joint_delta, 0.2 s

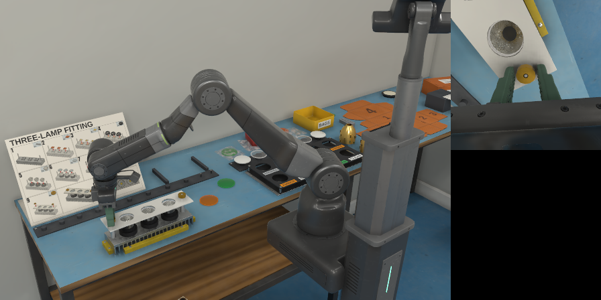R joints -64 57 57 0 66 -2, 403 548 107, 0 0 -100, -91 42 0, 31. Torso joints 469. Base. Camera -808 946 975, 74 -50 -46, -56 -83 -1

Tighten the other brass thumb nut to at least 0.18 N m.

R500500499500501202500 B500500500
